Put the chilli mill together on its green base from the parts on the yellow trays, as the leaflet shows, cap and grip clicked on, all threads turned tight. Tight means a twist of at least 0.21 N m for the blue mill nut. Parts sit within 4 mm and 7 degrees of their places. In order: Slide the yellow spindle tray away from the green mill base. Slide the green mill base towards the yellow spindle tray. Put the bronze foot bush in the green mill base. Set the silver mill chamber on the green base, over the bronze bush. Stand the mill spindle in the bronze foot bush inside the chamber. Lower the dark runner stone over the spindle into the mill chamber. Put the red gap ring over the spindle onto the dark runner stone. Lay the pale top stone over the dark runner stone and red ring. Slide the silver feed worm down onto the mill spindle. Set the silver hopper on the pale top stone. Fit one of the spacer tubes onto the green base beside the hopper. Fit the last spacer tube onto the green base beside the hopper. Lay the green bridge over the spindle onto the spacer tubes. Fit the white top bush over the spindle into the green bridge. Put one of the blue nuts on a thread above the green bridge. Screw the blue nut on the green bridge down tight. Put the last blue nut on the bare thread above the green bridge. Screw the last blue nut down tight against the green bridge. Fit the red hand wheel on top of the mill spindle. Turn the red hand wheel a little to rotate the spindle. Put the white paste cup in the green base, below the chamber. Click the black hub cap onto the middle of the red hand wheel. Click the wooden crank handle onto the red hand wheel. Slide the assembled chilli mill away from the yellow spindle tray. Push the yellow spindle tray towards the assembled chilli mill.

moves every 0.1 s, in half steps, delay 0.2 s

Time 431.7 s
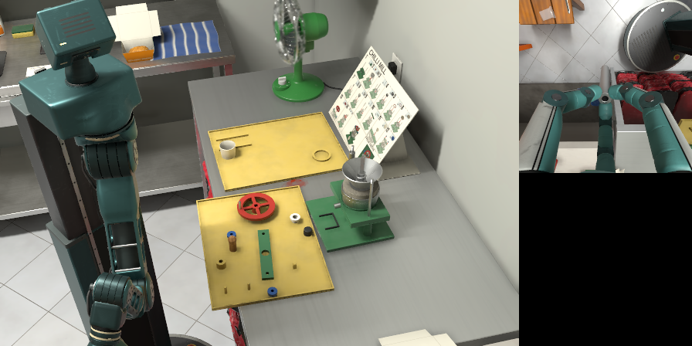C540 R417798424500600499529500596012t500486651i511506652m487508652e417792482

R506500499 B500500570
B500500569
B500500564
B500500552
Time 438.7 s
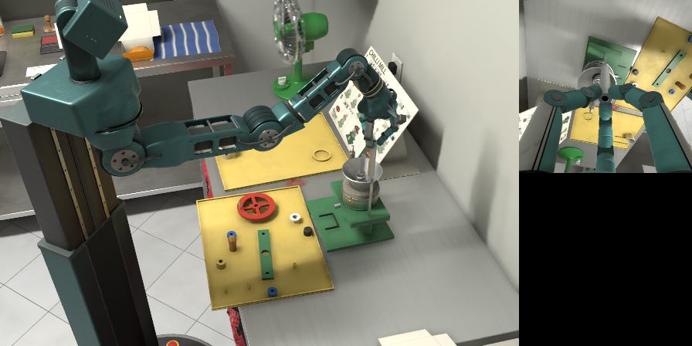C540 R565754574500600499400500498012t500486651i511506652m487508652e493726552

Ri481487487
R501502496i481487487
R506508487i481487487
R508514482499500502500i481487487
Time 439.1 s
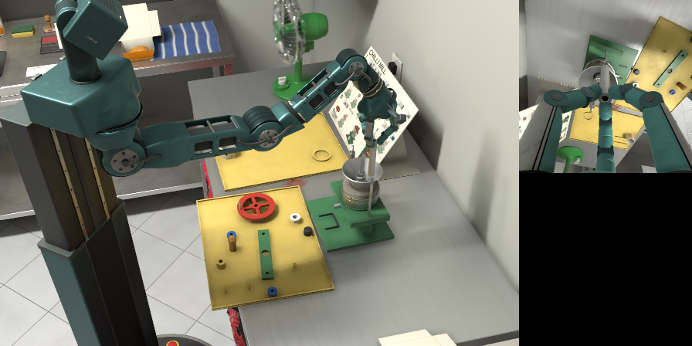C540 R566754574501600500400501498012t500486651i511506652m487508652e493726552

R506518487i481487487
R501516496i481487487
Ri481487487
Ri481487487
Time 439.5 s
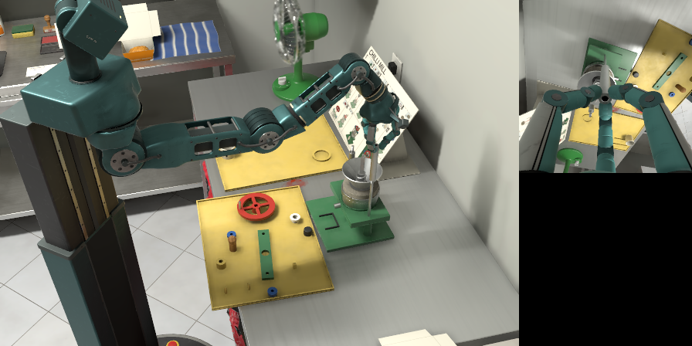C540 R567757571500600499400500498012t500486651i511506652m487508652e493727550

Ri481487487
Ri481487487
R501508498i481487487
R501530498i481487487
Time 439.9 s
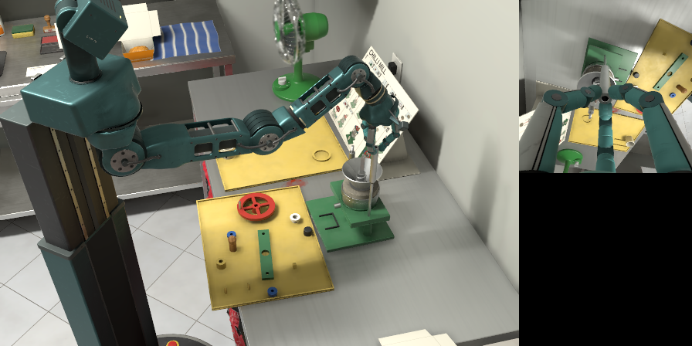C540 R567757572500600499400500498012t500486651i511506652m487508652e493728551

R500554500i481487487
R500568500i481487487
R500574500i481487487
R500576500i481487487
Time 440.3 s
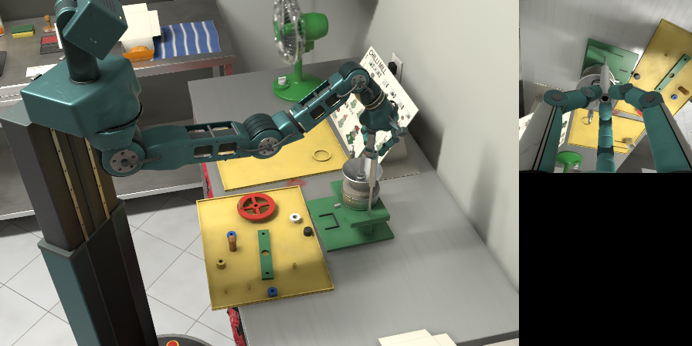C540 R567765572500600499400500498012t500486651i511506652m487508652e492734550

R500574500i481487487
R500570500i481487487
R498560499i481487487
R498544499i481487487
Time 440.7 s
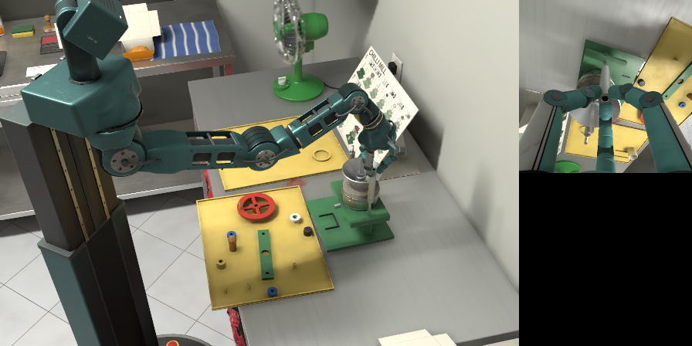C540 R567780572500600499400500498012t500486651i511506652m487508652e490742549

R500526500t500508496i489492493m510494494
R500510500t500501500i499499500m501499500
Rt500499500i501500500m499500500
Rt500499500i501501500m499501500
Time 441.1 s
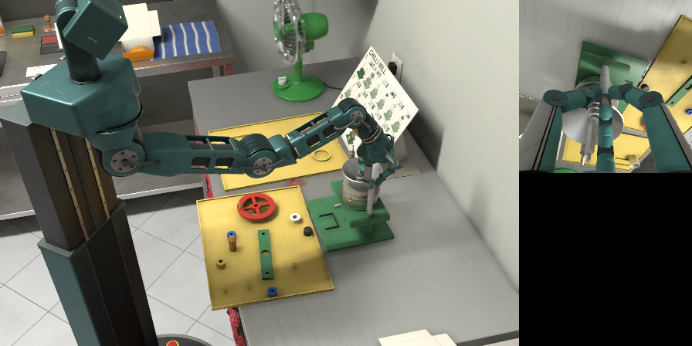C540 R567788572500600499400500498012t500485652i511507652m486508652e489745549

R500500500t500498499i501501499m499501499
Rt500498499i502501499m498501499
Rt500494500i507504500m495503500
hold
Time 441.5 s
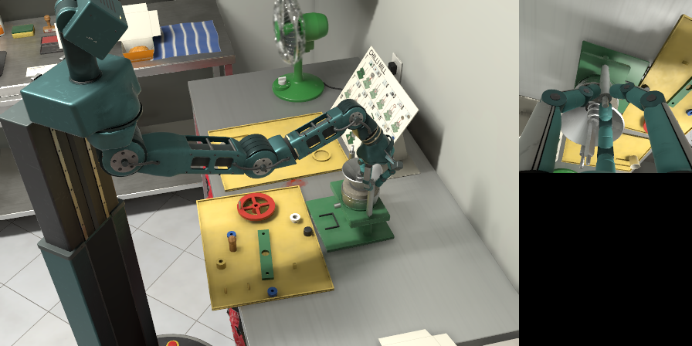C540 R567789572500600499400500498017t500483652i513508652m485509652e489745549

Rt500496501m497502501
hold
hold
hold
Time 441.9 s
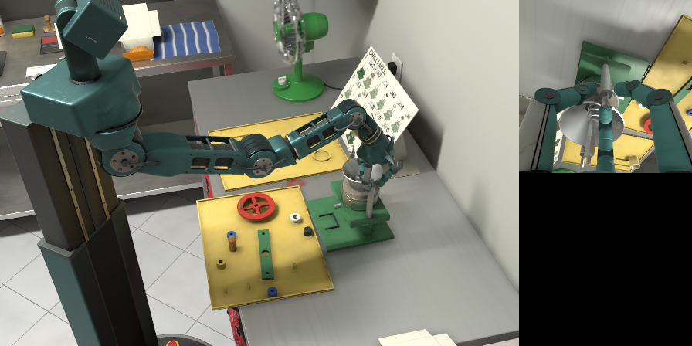C540 R567789572500600499400500498030t500477652i520512653m480512653e489745549

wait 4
R500478500
R498454499t500497500i502501500m498501500
R482434498t500491500i507504500m493504500
R462438494t500486500i512507500m488507500
R436480490500498500500t500486500i513507500m487508500
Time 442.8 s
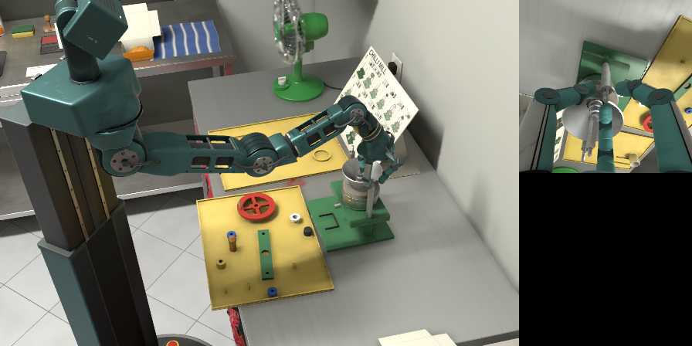C540 R567783572500600499400500498032t500476652i521512653m479512653e489744549

R418530487
R410560486499498502500
R410564486
R411566484499498502500
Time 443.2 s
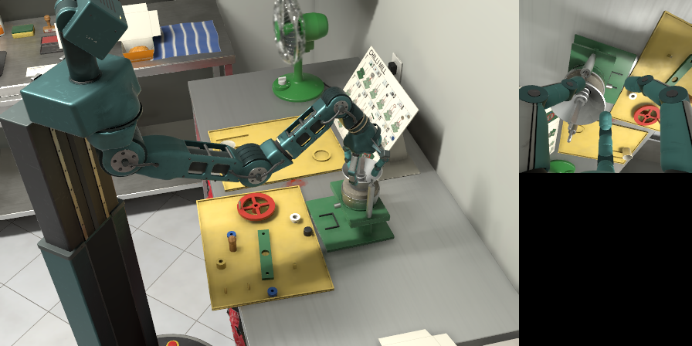C540 R553781570501600500400501497062t500460652i534519653m466520653e481760548

R411568482
R412566481499498502500
R412566481
R414566481499498502500
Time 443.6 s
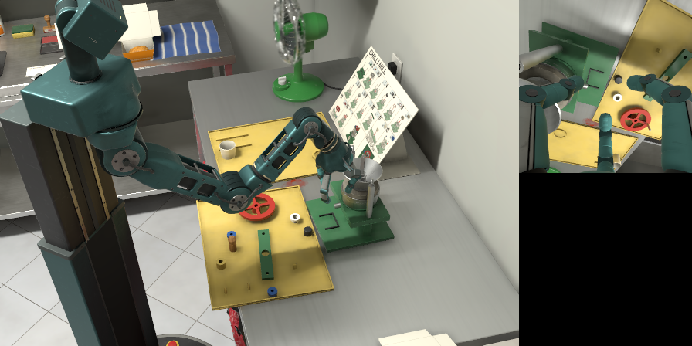C540 R535794567501600500400501496064t500460652i535520653m465520653e466778544

R414566479501498503500
R415564477501498503500
R415564477499498502500
R415564477499498502500
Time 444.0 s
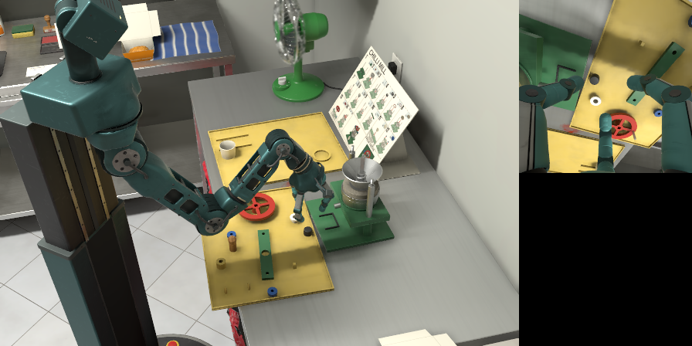C540 R517808562501600500400501494064t500460652i535520653m465520653e449790537

R415564477
R417562476500498500500
R424560476
R443552480500498500500
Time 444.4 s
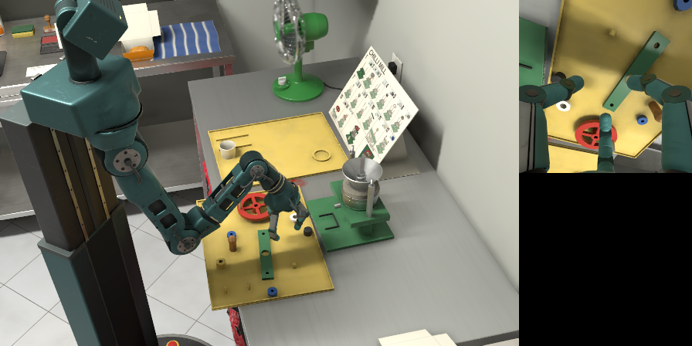C540 R500821558500600500400500493064t500460652i535520653m465520653e430798529

R466542489
R487526496
hold
R500502500
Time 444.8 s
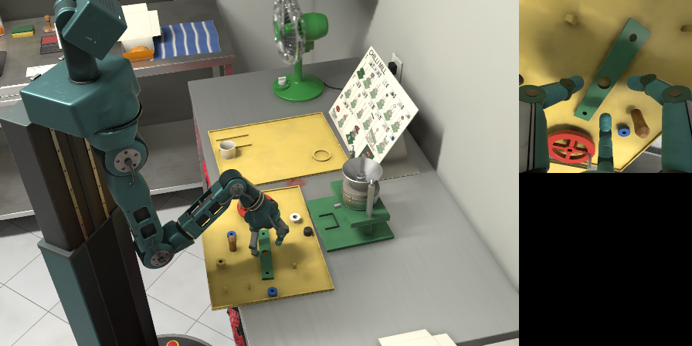C540 R489830554501600500400501492064t500460652i535520653m465520653e419799523

R500500500
R500502500
R499516502
R499534502
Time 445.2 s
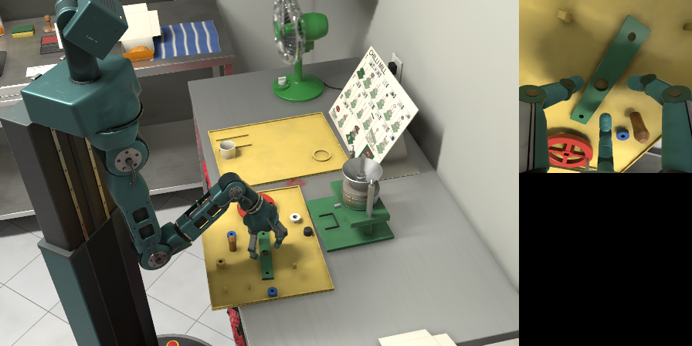C540 R489831554500600500400500492064t500460652i535520653m465520653e418799523

R499540502
R500536500
R500522500
hold
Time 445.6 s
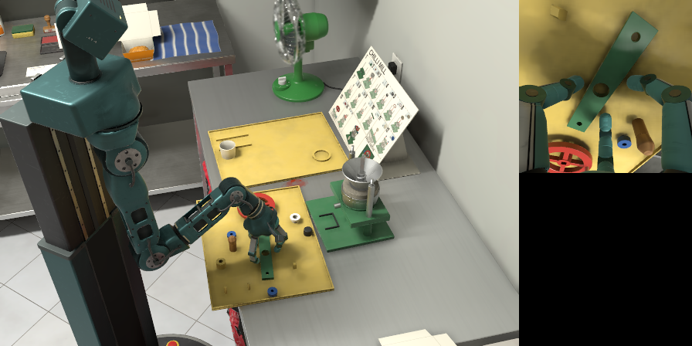C540 R489838555500600500400500492064t500460652i535520653m465520653e417799522

R500510500t500505500i496498500m504498500
hold
Rt500505500
Rt500505500
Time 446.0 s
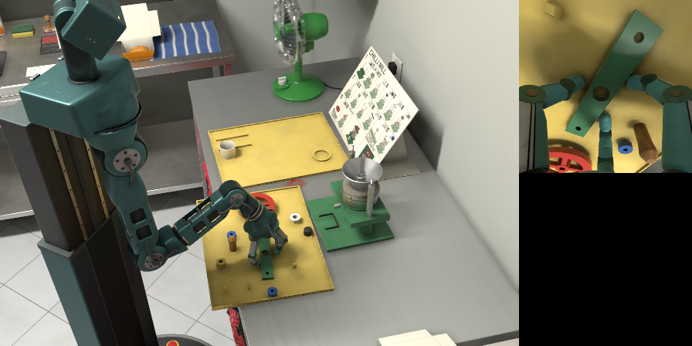C540 R489838555500600500400500492062t500462652i535520652m465520652e417799522

Rt500505500
Rt500505500i499500500m501500500
Rt500505500i500500501m500500501
Rt500502500i497498500m503498500
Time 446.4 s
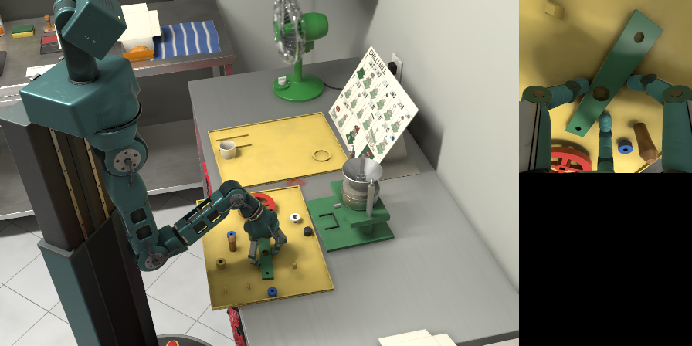C540 R489838555500600500400500492058t500469653i535520652m465520652e417799522

Rt500505498i493496499m507496499
Rt500508497i488493497m512493497
Rt500508497
Rt500507497i488493497m512493497
Rt500508497i491495498m510494498
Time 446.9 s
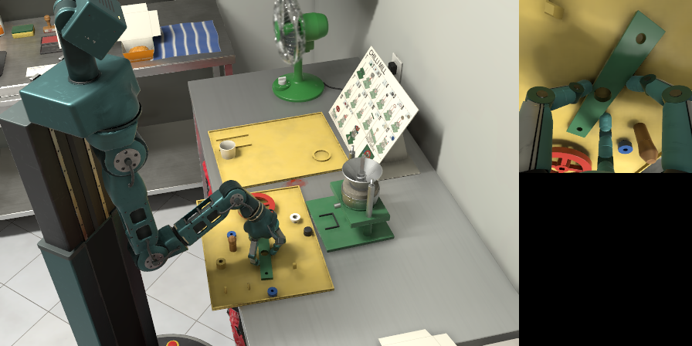C540 R489838555500600500400500492051t500472652i531518651m468518651e417799522

Rm509494498
hold
R501500498m509494498
R501484498
R502470501500500500500t500508498i494495499m507495499
R502460501i496496499m505495499
R500466500i493496498m507496498
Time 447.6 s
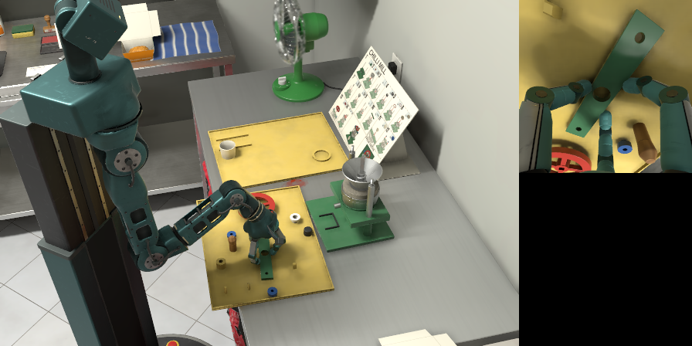C540 R489837554500600500400500492047t500471652i529517651m471517651e417799522

hold
R500494500
hold
hold
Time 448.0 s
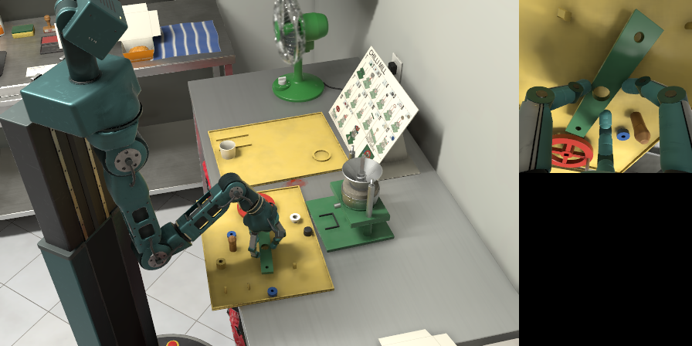C540 R489832555500600500400500492046t500470652i528516651m472516651e419799523

R502474501500498500500
R505446504500496500500
R517420512500494500500t500511497i494497498m506496498
R534410519498494499500
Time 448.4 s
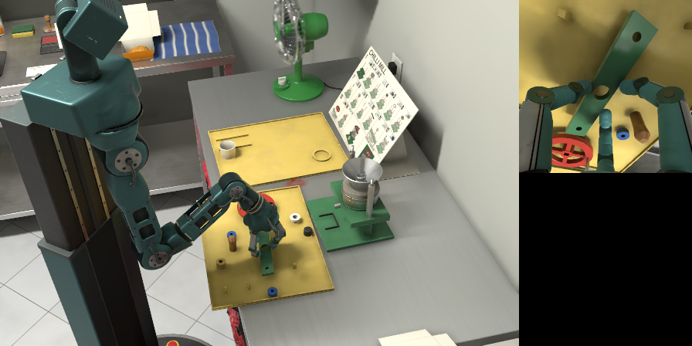C540 R490828555500600500400500491043t500471652i526515650m474515651e421799524

R550406526498492499500
R563410533500492500500
R573418536500492500500
R578424537501494498500
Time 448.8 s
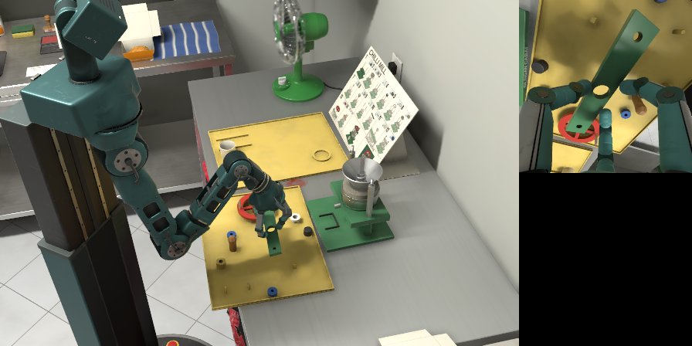C540 R497810559501600500401501486042t500471653i526515651m474515651e438795534

R582430540501494498500
R585436544
R589440545501496498500
R591442545501496498500
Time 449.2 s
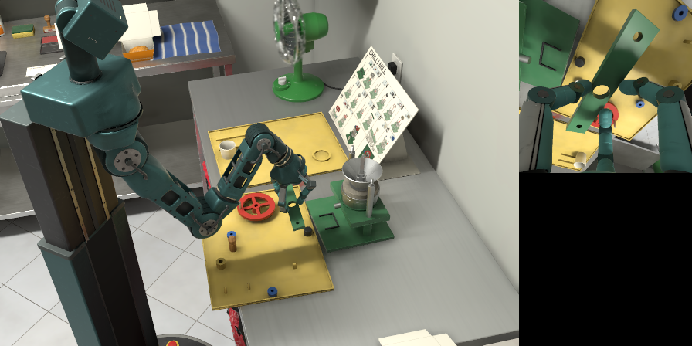C540 R514795567501600500402501482042t500471653i526515651m474515651e458784544

R591446545501496498500
R592448546501496498500
R592450546501496498500
R594452547501496496500
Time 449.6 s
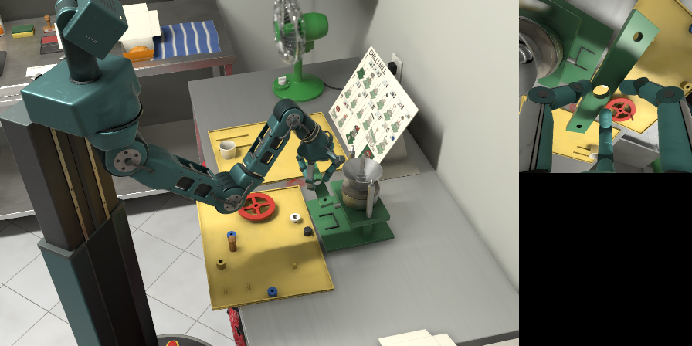C540 R532784576501600500402501479042t500471653i526515651m474515651e473768551

R592456548501496496500
R589460545501496496500
R570476537
R548492526501498498500
